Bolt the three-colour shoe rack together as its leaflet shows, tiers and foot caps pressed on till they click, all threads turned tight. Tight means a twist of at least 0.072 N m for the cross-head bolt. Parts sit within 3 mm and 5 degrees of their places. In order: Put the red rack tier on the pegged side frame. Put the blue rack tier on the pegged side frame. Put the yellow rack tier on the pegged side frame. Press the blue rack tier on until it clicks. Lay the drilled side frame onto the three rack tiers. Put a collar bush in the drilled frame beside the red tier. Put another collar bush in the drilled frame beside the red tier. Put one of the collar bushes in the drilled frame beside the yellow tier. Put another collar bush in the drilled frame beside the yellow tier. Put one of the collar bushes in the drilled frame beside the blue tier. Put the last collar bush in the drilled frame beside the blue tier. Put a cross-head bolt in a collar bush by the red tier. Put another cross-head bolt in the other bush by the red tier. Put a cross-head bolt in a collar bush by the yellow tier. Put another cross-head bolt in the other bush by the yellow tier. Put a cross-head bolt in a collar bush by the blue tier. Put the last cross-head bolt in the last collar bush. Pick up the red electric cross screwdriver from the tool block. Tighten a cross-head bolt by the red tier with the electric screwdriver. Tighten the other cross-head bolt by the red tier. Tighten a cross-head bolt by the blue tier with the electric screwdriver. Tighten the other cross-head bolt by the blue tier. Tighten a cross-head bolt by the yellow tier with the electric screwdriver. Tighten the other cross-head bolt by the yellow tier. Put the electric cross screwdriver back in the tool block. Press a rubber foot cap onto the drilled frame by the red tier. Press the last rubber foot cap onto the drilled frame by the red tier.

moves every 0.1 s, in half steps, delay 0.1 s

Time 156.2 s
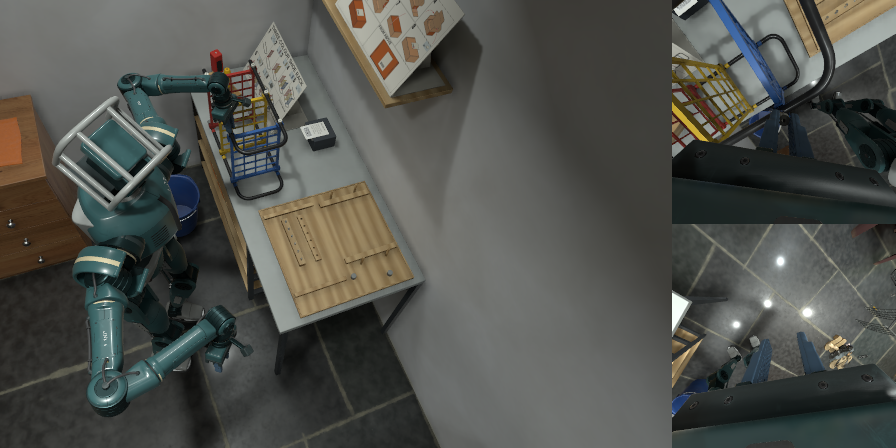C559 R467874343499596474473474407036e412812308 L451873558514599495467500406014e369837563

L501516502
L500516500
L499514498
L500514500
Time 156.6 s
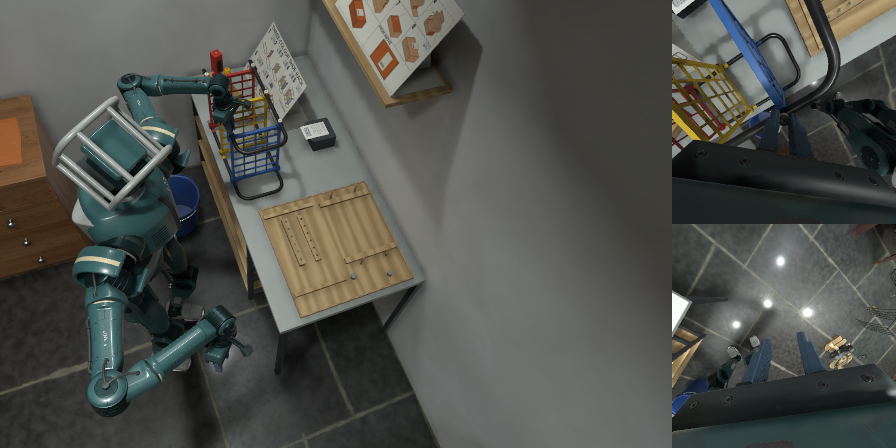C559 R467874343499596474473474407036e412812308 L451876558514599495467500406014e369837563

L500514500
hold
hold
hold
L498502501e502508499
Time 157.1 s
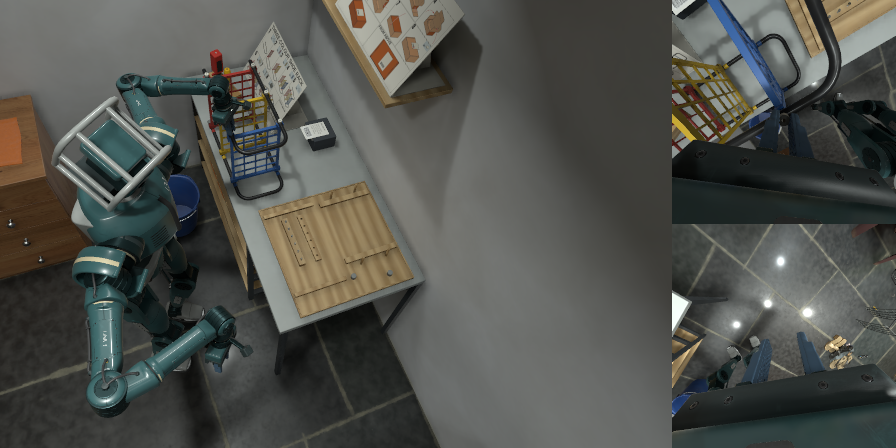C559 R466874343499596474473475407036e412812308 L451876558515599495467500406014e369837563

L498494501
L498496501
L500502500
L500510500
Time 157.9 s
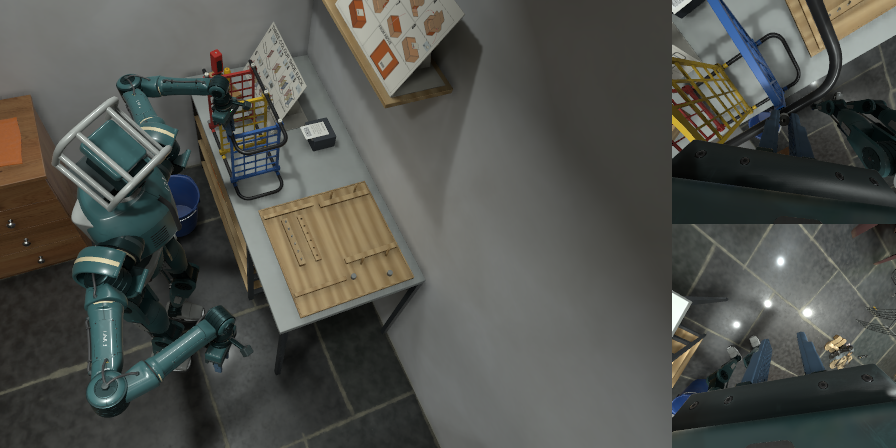C559 R466874343499596474473475407036e412812308 L451877558515599495467500406014e369838563

hold
L501498502
L501492502
hold
L500502500
L500510500
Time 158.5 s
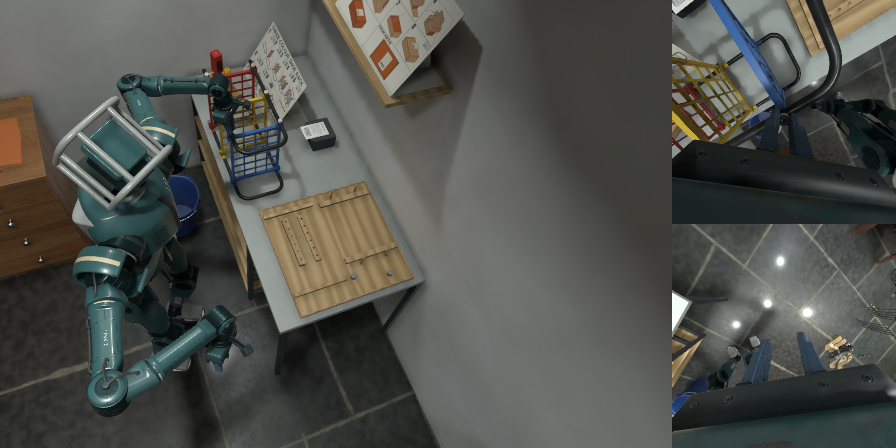C559 R467874343499596474473474407036e412812308 L451876559514599495467500406014e369837563

L500512500
L500508500
hold
hold
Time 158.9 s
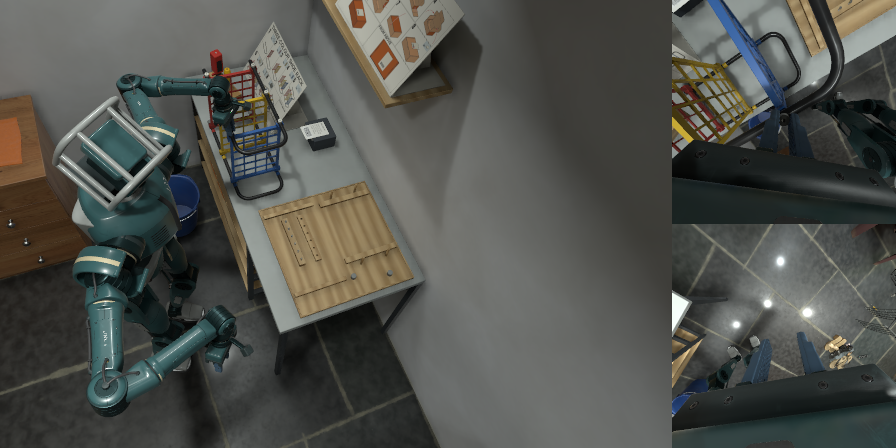C559 R467874343499596474473474407036e412812308 L451878559514599495467500406014e368837563

hold
L500504500
L500506500500500500512
hold
hold
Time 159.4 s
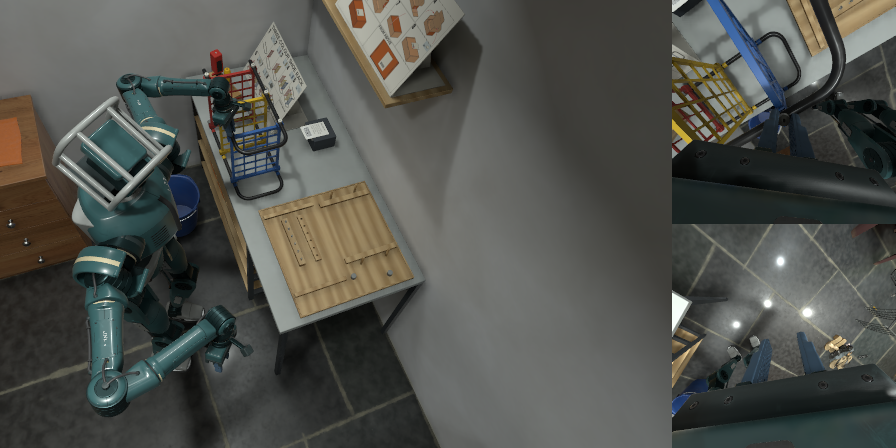C559 R467874343499596474473474407036e412812308 L451878559514599495467500406025e368837562

hold
L500496500
L502480499
L507462496e515504508
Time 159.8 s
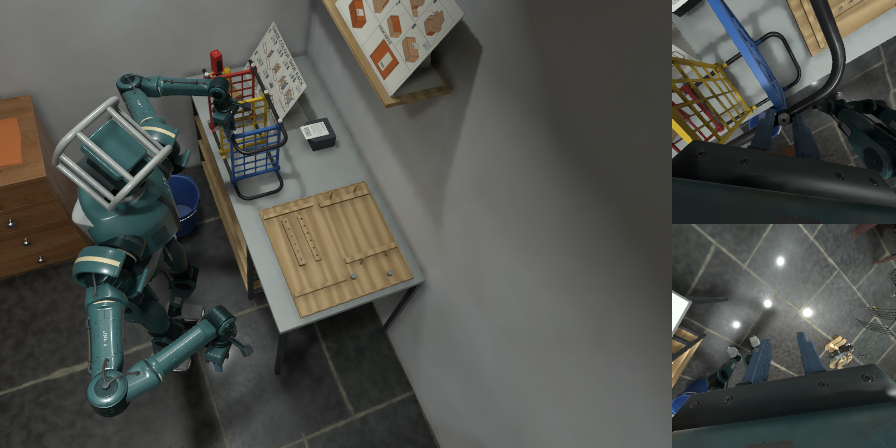C559 R467874343499596474473474407036e412812308 L451878559514599495467500406026e368837562

L527454487496498501500
L549458477492496501497
L572468463492492501500
L586478450492490501500
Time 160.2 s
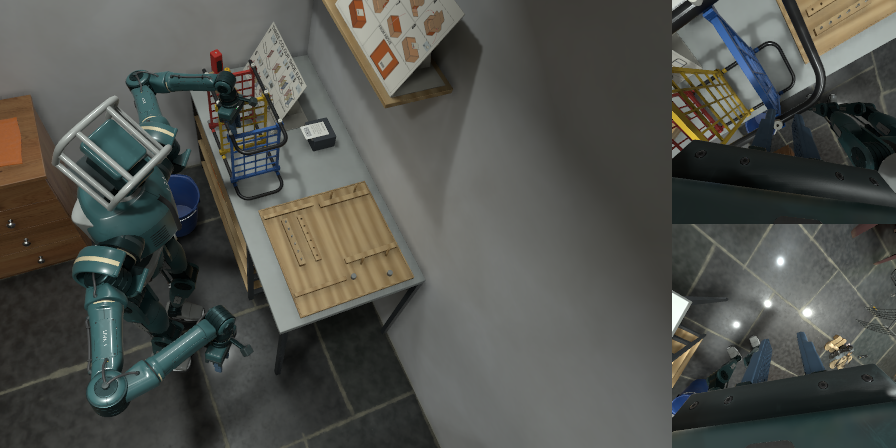C559 R467874343499596474473474407036e412812308 L460868554514599491470496405023e380834568

L588490436494488500500
L584502429496488499500e602474520
L576516424499488498500
L569530422501488497500
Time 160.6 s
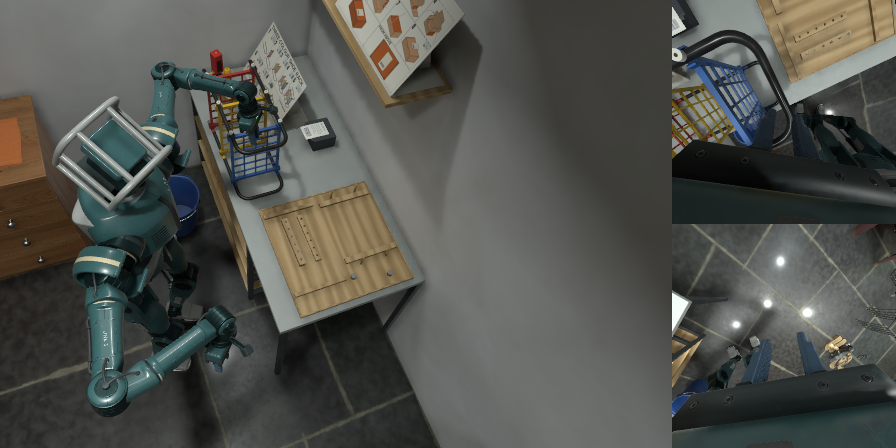C559 R467874343499596474473474407036e412812308 L478868539514598490478493403023e401828573

L562542420503490497500
L558552423503490497500
L556560428501490497500
L555568433501488497500e591484482
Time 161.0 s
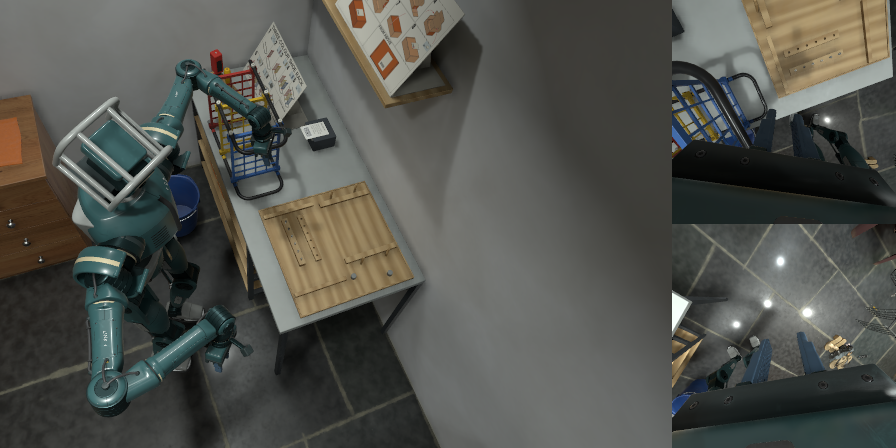C559 R467874343499596474473474407036e412812308 L491879523516598493486495401023e421824572

L552574436501488497500e590488474
L548576437499490498500e588494466
L547578440499490498500
L545578440501490497500
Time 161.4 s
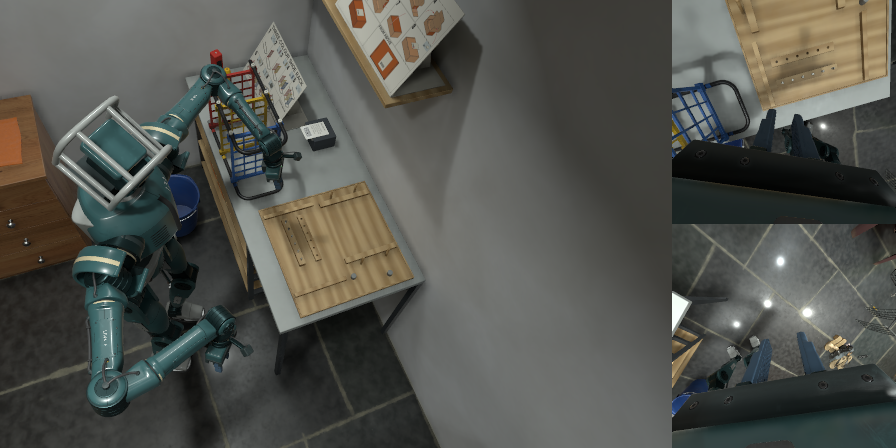C559 R467874343499596474473474407036e412812308 L501895510517598495494496400023e441822565

L543580439501490497500
L543580439499490496500
L545580438501490496500
L547580438501490496500e572530431
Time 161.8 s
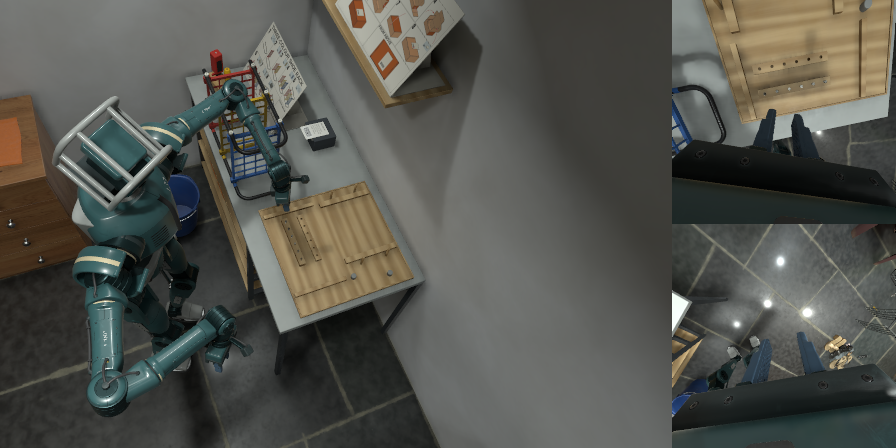C559 R467874343499596474473474407036e412812308 L509910498519598497501496400023e454826557

L547578438502490493500e564538428
L547576438502488493500e557544424
L544576437504486492500e550550418
L545578438504486492500e544552411
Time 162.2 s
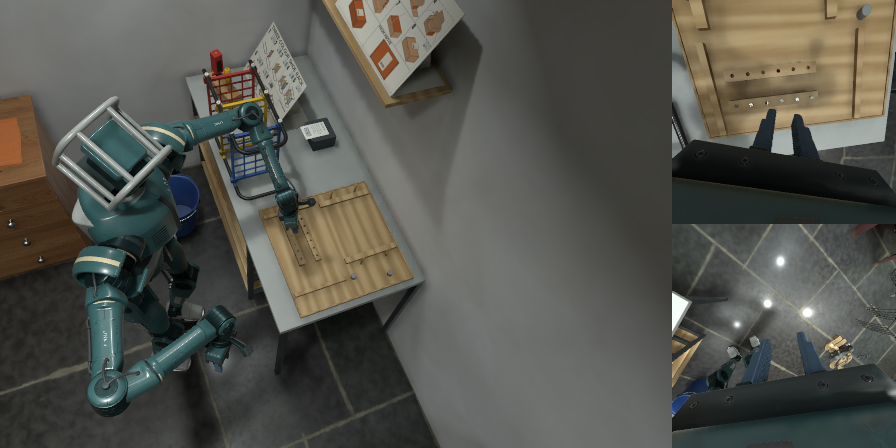C559 R467874343499596474473474407036e412812308 L519928482523597501510498401023e471837537

L540580438503488490500
L536578444505490490500
L524566460504492492500
L514552478503494495500
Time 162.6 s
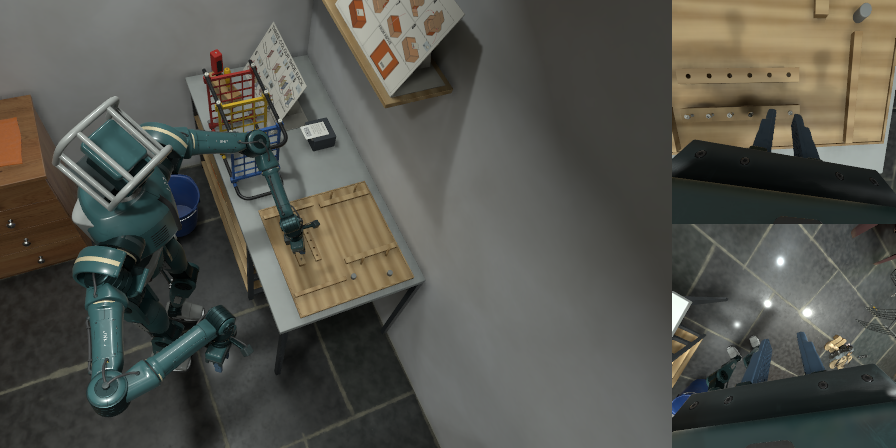C559 R467874343499596474473474407036e412812308 L526942471527596505517500402023e475846523

L506530494
L502510499499500498500
hold
L501500502
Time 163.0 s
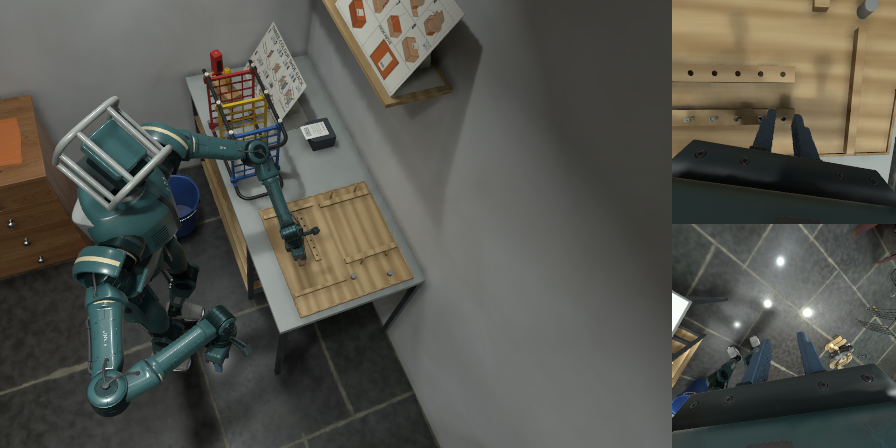C559 R467874343499596474473474407036e412812308 L527948469529596506519500402023e475851517

L500504500
L499516498
L497530497
L497532497
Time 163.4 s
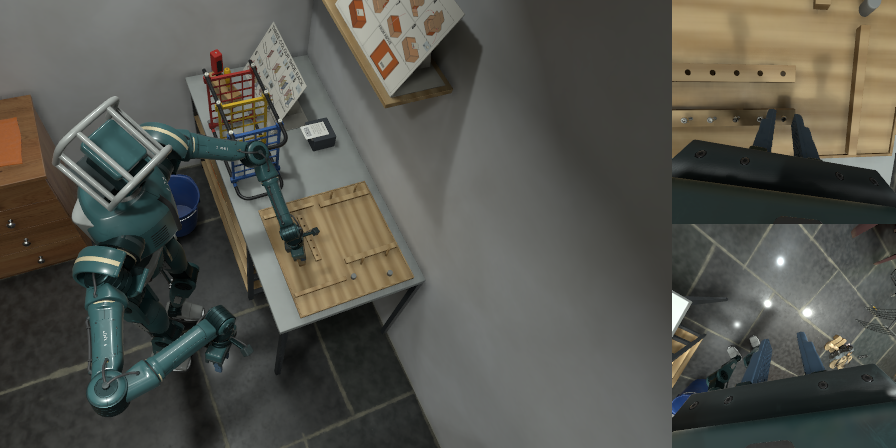C559 R467874343499596474473474407036e412812308 L527951469529596506519500402023e475853516

L497526499
L500514500
hold
hold
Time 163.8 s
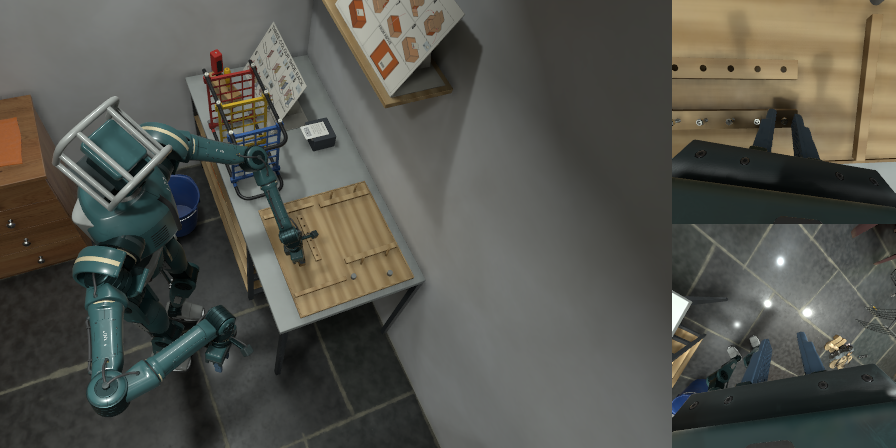C559 R467874343499596474473474407036e412812308 L526954469529596506519500402023e474856514

L500500500500500500477
L500500500
hold
hold
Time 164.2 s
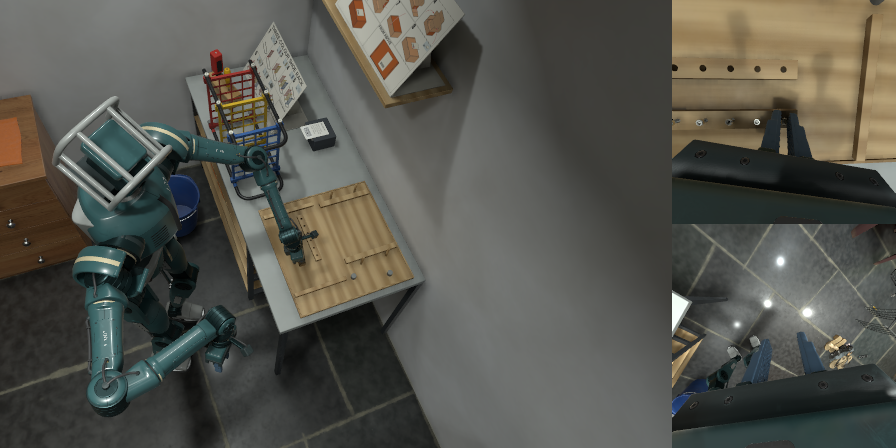C559 R467874343499596474473474407036e412812308 L526954469529596506519500402008e474856514

hold
hold
L500496500
L500476500e507480508
L501452502e509464520
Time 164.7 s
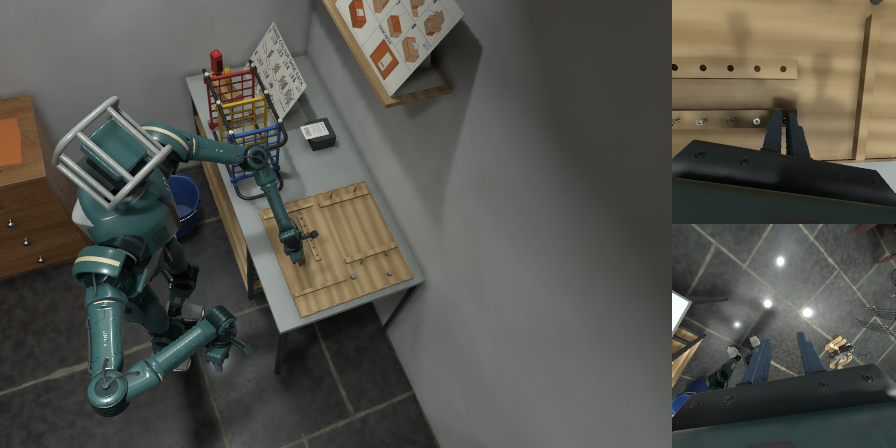C559 R467874343499596474473474407036e412812308 L526954469529596506519500402008e474855514

L501440510e508460529
L501440523501496502500e502462537
L503440552500492506500e496460552
L505440578501490508500e490456563
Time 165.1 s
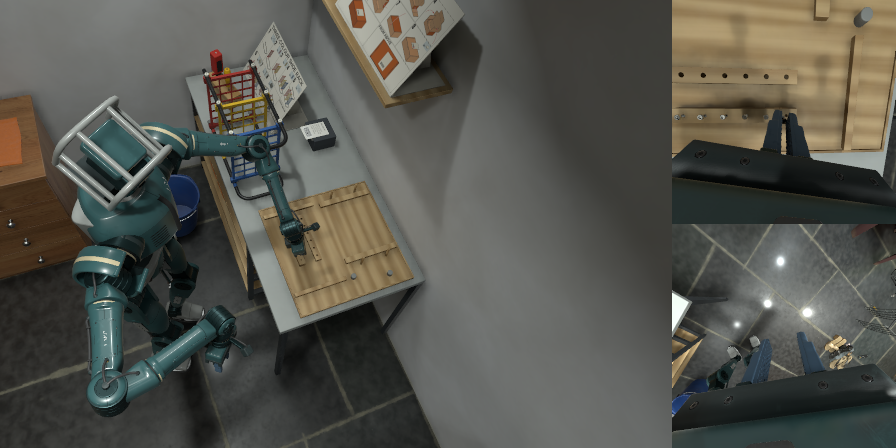C559 R467874343499596474473474407036e412812308 L527940474527596507522501402008e475846523

L507442595499488509500
L506444599499486511500
L505446602501486510500
L506448604501486508500
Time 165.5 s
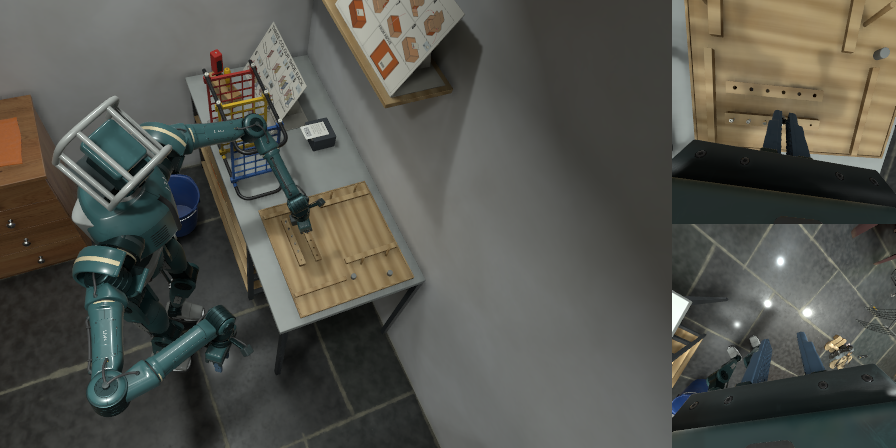C559 R467874343499596474473474407036e412812308 L528928495520598509531502405008e470837537

L506448604501486508500e469466553
L506446604501486508500e471466546
L503446602503488508500e470470542
L503446602502488506500e465474541
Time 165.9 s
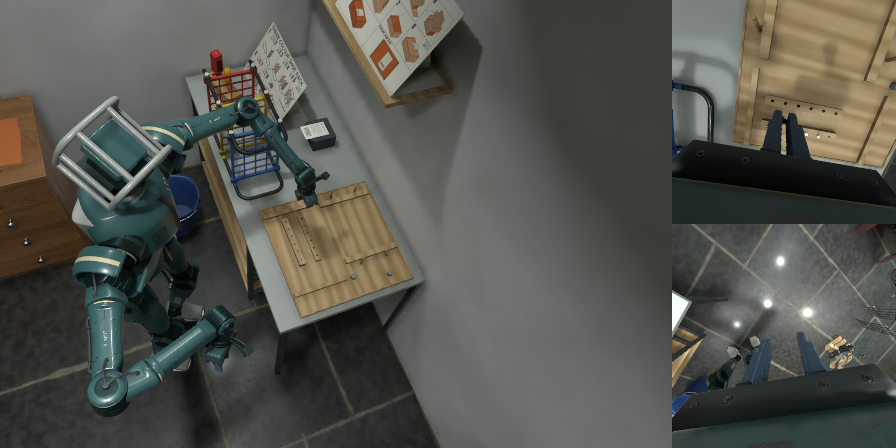C559 R467874343499596474473474407036e412812308 L529916517514598511539504408008e463831548

L501446603504488505500e466480537
L497446602504488505500e469478532
L490448603501488504500
L487450604501486502500
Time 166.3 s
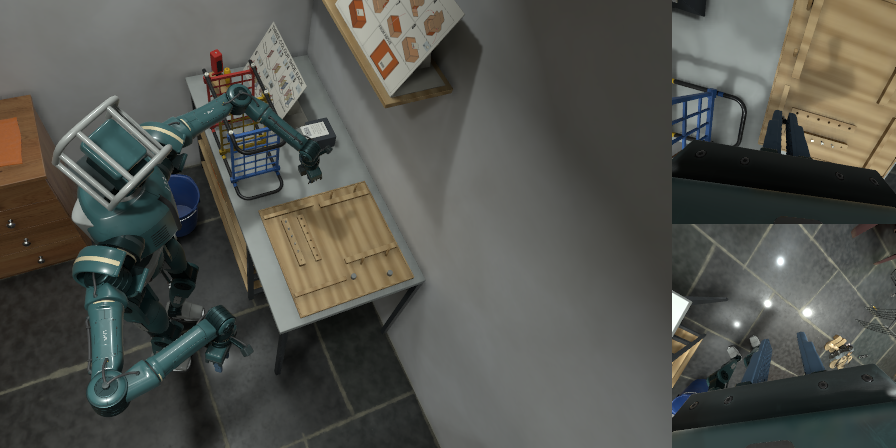C559 R467874343499596474473474407036e412812308 L529906535510599513546507412008e458827554

L480454602500486500500
L475452601500486500500
L466454600500486500500
L462456599499486498500
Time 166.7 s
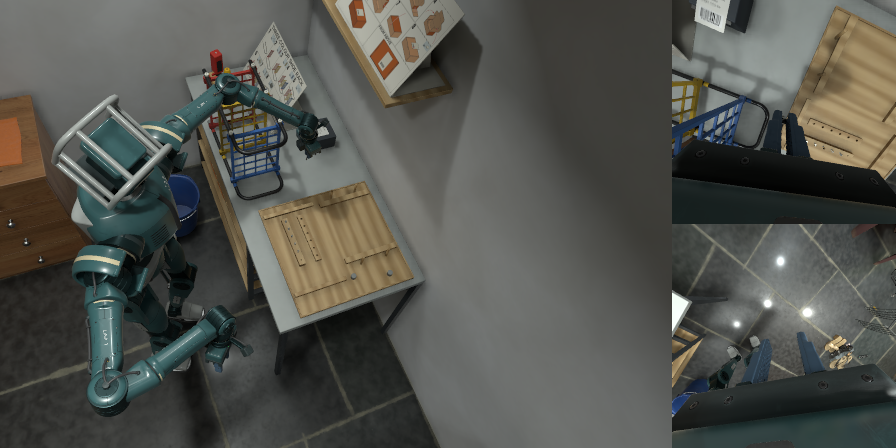C559 R467874343499596474473474407036e412811308 L524895560508599514556507417008e446824563

L457460599499484496500
L453460598499484498500
L450462597501486497500
L448462596501486497500
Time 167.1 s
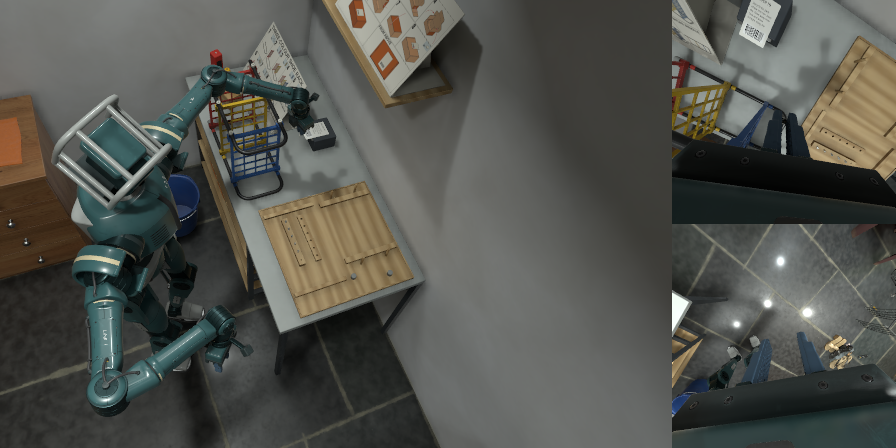C559 R467874343499596474473474407036e412811308 L515887578509599514563505423008e437823567

L445462594499484498500
L445462593498484501500
L443464593500486500500
L442462591500486500500
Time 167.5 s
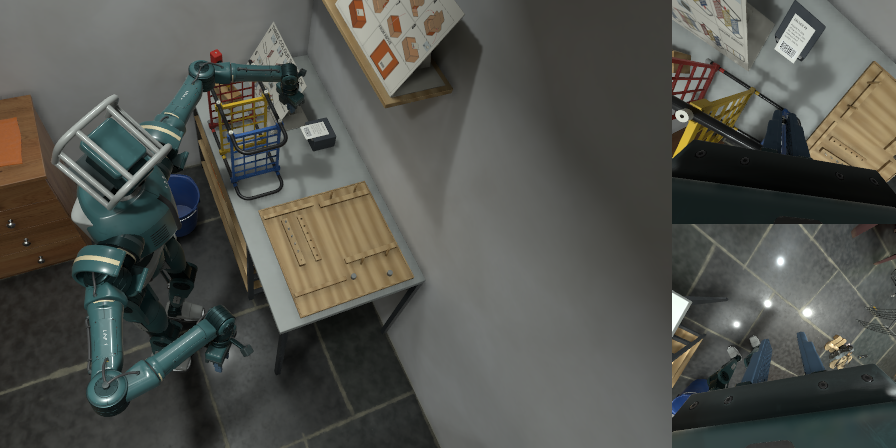C559 R467874343499596474473474407036e412811308 L502878600508599514572504431008e425822571

L440460592502486499500
L440460590501486497500e479506505
L440460590503484495500
L438458591504484494500
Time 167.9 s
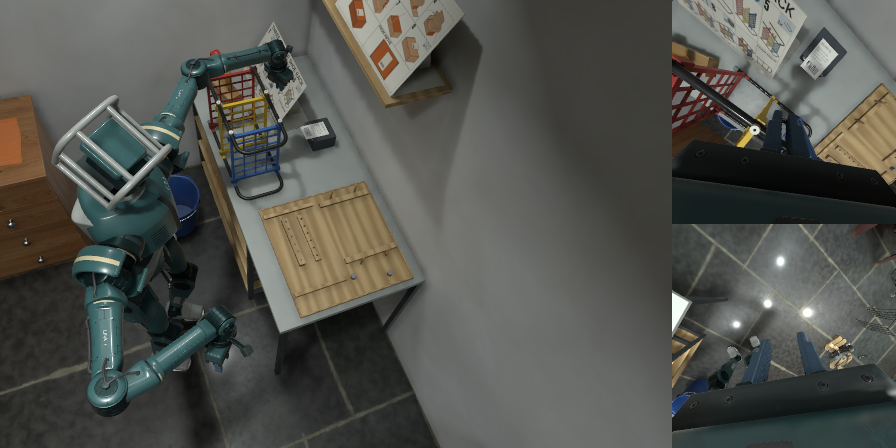C559 R467875343499596474473474407036e412811308 L491871617509599515578502438008e421822572

L437458589506484494500
L432464586506482494500
L428470586508480493500
L426478582509480495500
